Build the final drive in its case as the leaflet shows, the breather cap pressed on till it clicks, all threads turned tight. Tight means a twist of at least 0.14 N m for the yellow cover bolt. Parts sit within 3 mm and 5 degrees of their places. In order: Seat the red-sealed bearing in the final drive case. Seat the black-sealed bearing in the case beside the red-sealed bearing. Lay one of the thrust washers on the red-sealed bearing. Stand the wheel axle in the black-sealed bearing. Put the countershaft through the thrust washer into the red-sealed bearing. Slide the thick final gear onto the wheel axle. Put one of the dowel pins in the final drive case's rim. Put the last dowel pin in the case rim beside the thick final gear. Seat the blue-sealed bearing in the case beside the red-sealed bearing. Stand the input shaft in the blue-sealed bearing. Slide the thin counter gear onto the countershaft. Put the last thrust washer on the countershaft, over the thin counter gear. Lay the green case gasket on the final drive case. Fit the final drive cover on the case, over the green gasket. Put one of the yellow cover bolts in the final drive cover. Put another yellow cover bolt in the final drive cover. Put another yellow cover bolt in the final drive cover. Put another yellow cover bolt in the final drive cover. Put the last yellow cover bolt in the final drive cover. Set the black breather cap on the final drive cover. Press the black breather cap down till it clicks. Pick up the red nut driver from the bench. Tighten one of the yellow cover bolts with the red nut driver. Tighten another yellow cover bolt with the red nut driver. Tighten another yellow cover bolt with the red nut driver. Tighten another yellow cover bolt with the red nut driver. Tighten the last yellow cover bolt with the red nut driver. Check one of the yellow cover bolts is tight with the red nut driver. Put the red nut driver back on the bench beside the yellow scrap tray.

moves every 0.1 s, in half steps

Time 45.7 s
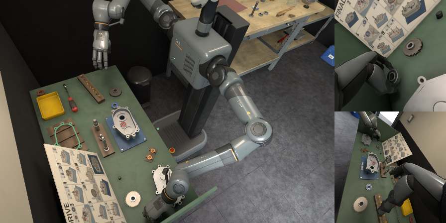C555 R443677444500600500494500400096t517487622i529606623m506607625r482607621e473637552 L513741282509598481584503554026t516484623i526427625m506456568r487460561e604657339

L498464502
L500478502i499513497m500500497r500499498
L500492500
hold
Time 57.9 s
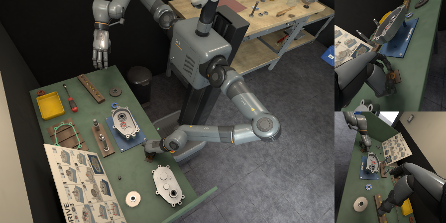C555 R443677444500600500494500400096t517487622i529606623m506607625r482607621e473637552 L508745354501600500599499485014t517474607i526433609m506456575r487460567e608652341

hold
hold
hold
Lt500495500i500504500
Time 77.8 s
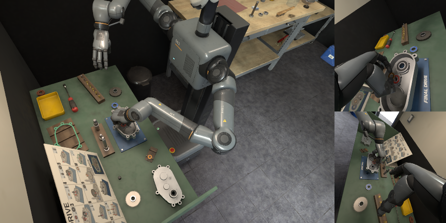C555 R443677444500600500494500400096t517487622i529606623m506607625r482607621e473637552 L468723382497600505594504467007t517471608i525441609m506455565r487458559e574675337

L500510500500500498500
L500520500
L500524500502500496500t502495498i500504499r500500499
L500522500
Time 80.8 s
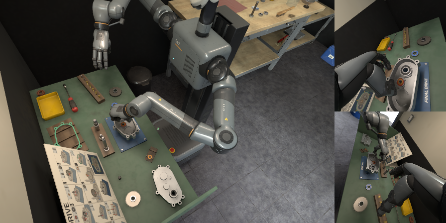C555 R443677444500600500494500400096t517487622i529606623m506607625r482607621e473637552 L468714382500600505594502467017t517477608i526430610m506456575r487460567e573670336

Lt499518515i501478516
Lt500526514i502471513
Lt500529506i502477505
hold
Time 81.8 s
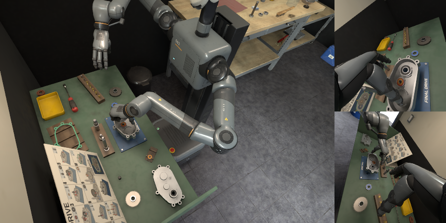C555 R443677444500600500494500400096t517487622i529606623m506607625r482607621e473637552 L468714382500600505594502467071t516513622i529395624m506456575r487460567e573670336

L488498499500498500500t501489502i499512501
L476498500498494500500t501490501i499511500
L462496499498488498500t500489500i499508499
L450494496498486498500t500489500i499508499
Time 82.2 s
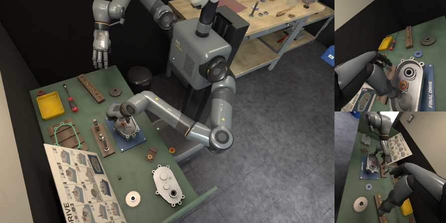C555 R443677444500600500494500400096t517487622i529606623m506607625r482607621e473637552 L463714382500600505596501472052t517500624i528408625m506456575r487460567e568672337

L436494497496486500500t500488500i499512500
L426492496496484500500t500487500i499512500
L422492496496484500500t500489500i499512500
L426492496496486502500t500490500i499512500
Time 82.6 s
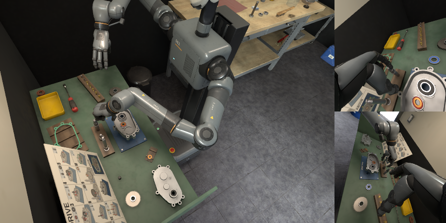C555 R443677444500600500494500400096t517487622i529606623m506607625r482607621e473637552 L448712381501600503599499483030t517486624i526422625m506456575r487460567e554673341

L436492497496486502500t500493500i500505500
L448494496496486500500t500494500i500505500e454492521
L462496497498488502500t500500499i500505499m500500499r500500499e467494516
L476496498498492502500t499500500i500502500m500500501r500499500e479496510
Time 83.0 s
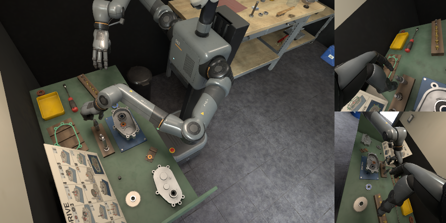C555 R443677444500600500494500400096t517487622i529606623m506607625r482607621e473637552 L436711380501600501600499493019t517478624i526430625m506456575r487460567e543672345

L490500499t500499500i500501500m500500501r500499500
L496498500t500495499i500503499m500500499r500500499
Lt500498500i500499500m500500499r500501500
hold
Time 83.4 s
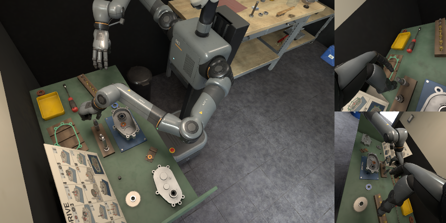C555 R443677444500600500494500400096t517487622i529606623m506607625r482607621e473637552 L434711380501600500600499494016t517476623i525432624m506456574r487460566e542672346

L500502500m500500501r500500501
L500512500
L500522500
L500530500
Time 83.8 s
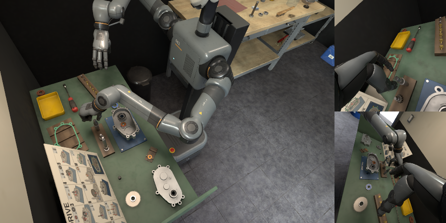C555 R443677444500600500494500400096t517487622i529606623m506607625r482607621e473637552 L434714380501600500600499494018t517477624i526430625m506456575r487460567e542673346

L500532500502500502500
L502528500
L502520500500500500500
L500518500
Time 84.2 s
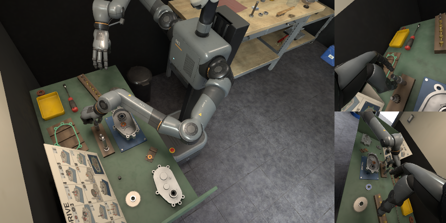C555 R443677444500600500494500400096t517487622i529606623m506607625r482607621e473637552 L434720380500600501600500494018t517477624i526430625m506456575r487460567e543676346

L500514500
L500508500
hold
hold
Lt500496500i500503500
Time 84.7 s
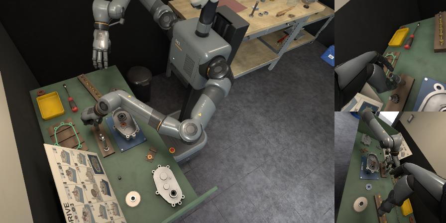C555 R443677444500600500494500400096t517487622i529606623m506607625r482607621e473637552 L434721380500600501600500494018t517477624i526430625m506456575r487460567e543677347

Lt500495500i500504500
Lt500495500i500504500
Lt500496500i500504500
Lt500496500i500504500
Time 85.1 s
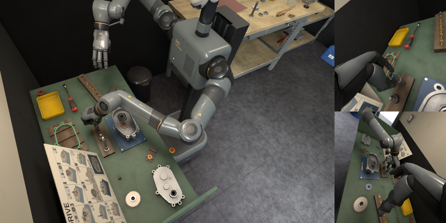C555 R443677444500600500494500400096t517487622i529606623m506607625r482607621e473637552 L434721380500600501600500494009t517472624i525435625m506456575r487460567e543677347

Lt500496500i500504500
Lt500496500i500504500
Lt500496500i500504500
Lt500496500i500505500
Lt500500499i500501500
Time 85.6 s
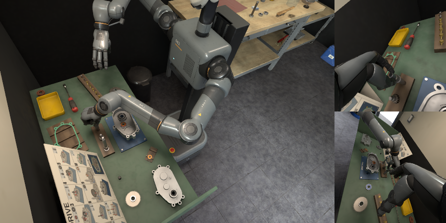C555 R443677444500600500494500400096t517487622i529606623m506607625r482607621e473637552 L434721380500600501600500494003t517468624i525440625m506456575r487460567e543677347

Lt501494498i500505498m500500499r500500499
Lt501488496i499511495m500500497r500500497
L500498500t502484495i499514494
L500492500m500500497r500500497
L500486500m500500497r500500497
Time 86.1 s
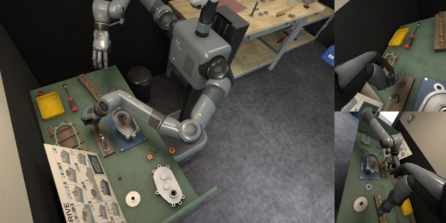C555 R443677444500600500494500400096t517487622i529606623m506607625r482607621e473637552 L434721380500600501600500494001t515466623i525441624m506456572r487460564e543677347

L500480500m500500497r500500497
L502476500m500500497r500500497
L502468500m500500497r500500497
L500462502
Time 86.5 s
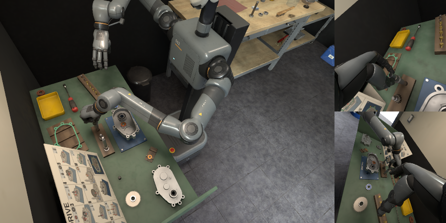C555 R443677444500600500494500400096t517487622i529606623m506607625r482607621e473637552 L434716380500600501600500494001t515466623i525441624m506456568r487460560e543675346

L500460502t504486496m500500497r500499497
L500464500
L500478500i499513495m500500497
Lr500499499
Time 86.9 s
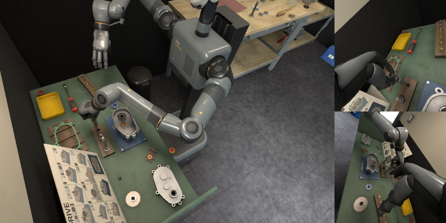C555 R443677444500600500494500400096t517487622i529606623m506607625r482607621e473637552 L434709380500600500600500494001t516466623i525441624m506456565r487459557e542672346

hold
hold
L508490503
L514478505
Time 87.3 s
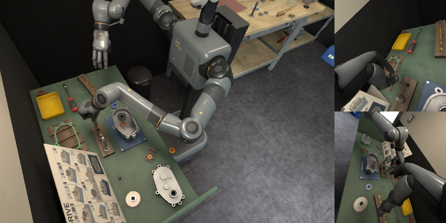C555 R443677444500600500494500400096t517487622i529606623m506607625r482607621e473637552 L434709380500600500600500494001t516466623i525441624m506456564r487458557e542672346

L519468507500498500500
L525458512500496500500e515480487
L535446515e517474485
L545440517502496498500e519476485
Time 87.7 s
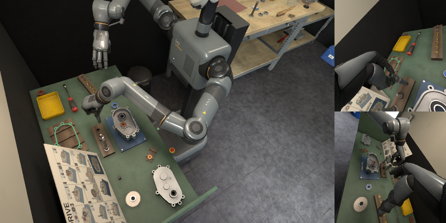C555 R443677444500600500494500400096t517487622i529606623m506607625r482607621e473637552 L440700382500600500600500496001t516466623i525441624m506456564r487458557e545668343

L558448524502496498500e529480482
L568464529500496498500e536482481
L572490529500496498500
L568512529
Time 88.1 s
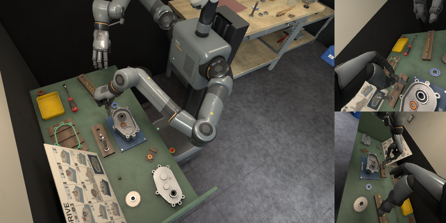C555 R443677444500600500494500400096t517487622i529606623m506607625r482607621e473637552 L454693388500600501600500499001t516466623i525441624m506456564r487458557e553665339

L556522524502498498500
L545522519
L531518514500498498500
L521512510
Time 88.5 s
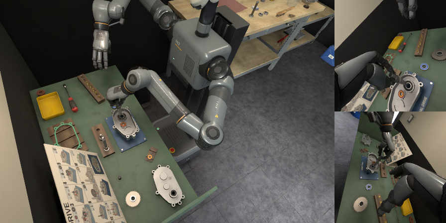C555 R443677444500600500494500400096t517487622i529606623m506607625r482607621e473637552 L464697393501600502600499501001t516466623i525441624m506456564r487458557e559668338

L512504505500498500500t505486496m500499499r500499500
hold
hold
hold
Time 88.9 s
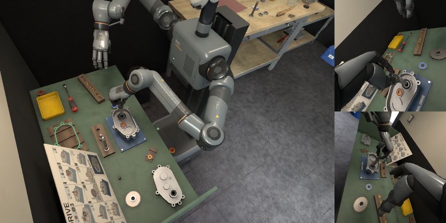C555 R443677444500600500494500400096t517487622i529606623m506607625r482607621e473637552 L465698393501600502600499502001t517466623i525441624m506455563r486457557e560668337

L500510500
L500520500
L500520500
L500516500
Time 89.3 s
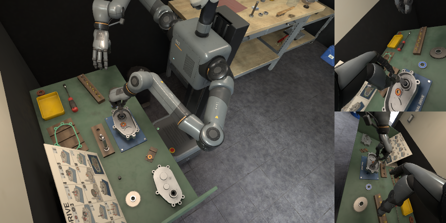C555 R443677444500600500494500400096t517487622i529606623m506607625r482607621e473637552 L465701393501600502600499502001t517466623i525441624m506455563r486457557e560670338

L500514502
L500512502
L500512500
L502514500
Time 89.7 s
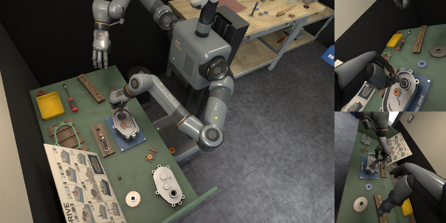C555 R443677444500600500494500400096t517487622i529606623m506607625r482607621e473637552 L465705394501600502600499502001t517466623i525441624m506455563r486457557e561671338

L502520500
L502524500
L500526500
L500526500
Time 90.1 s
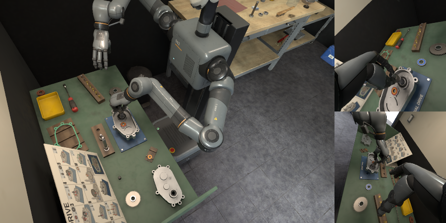C555 R443677444500600500494500400096t517487622i529606623m506607625r482607621e473637552 L465710393501600502600499502001t517466623i525441624m506455563r486457557e562674338

L500528500
L500526502
L502524502
L502522500
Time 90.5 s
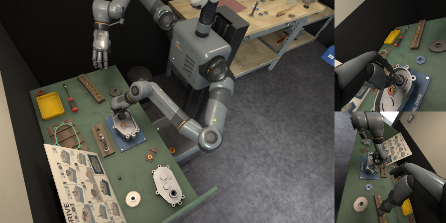C555 R443677444500600500494500400096t517487622i529606623m506607625r482607621e473637552 L465716394501600502600499502001t517466623i525441624m506455563r486457557e562677339

L500518498
L500512500t502489496i499510496
L500506500t501496499i500504499
Lt500501500i500499500
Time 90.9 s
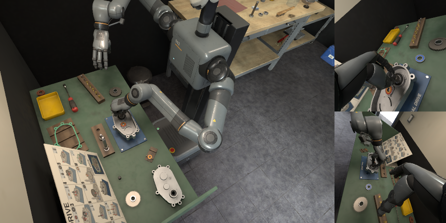C555 R443677444500600500494500400096t517487622i529606623m506607625r482607621e473637552 L465719394501600502600499502002t517466623i525441624m506455563r486457557e563679339

Lt500501500i500499500
L500500500498500498500t500502500i500498500
Lt500502500i500498500
L500500500500500500500t501507500i501494500m500501502r500501501
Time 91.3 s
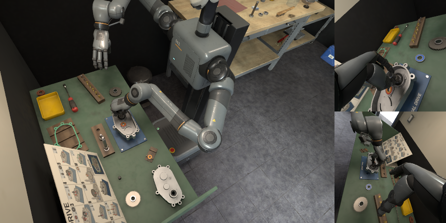C555 R443677444500600500494500400096t517487622i529606623m506607625r482607621e473637552 L465719394502600501600498502005t516469623i525438625m506455563r486457557e562678339

Li501493500m500501506r500501505
Lt500506500i500495500r500503507
Lm500500506r500502507
Lm500500506r500501505
